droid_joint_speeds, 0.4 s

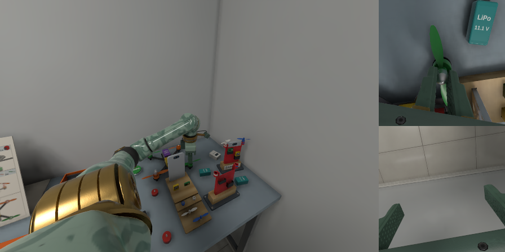R joints 152 80 -139 124 -116 105 -172, 398 -380 137, 0 0 -100, 0 100 0, 110. L joints 17 63 11 103 122 -143 -143, 412 513 63, 0 0 -100, -46 -89 0, 14. Torso joints 239. Base. Head 60 26. Camera 156 80 503, 45 78 -44, 86 -50 0

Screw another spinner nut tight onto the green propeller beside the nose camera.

[0.00, 0.00, 0.00, 0.00, 0.00, 0.00, 0.00, 0.00, -0.13, 0.32, -0.16, 0.00, -0.13, 0.58, 1.67, 0.73, -0.001, 0.000, 0.000, 0.000, 0.00, 0.00]
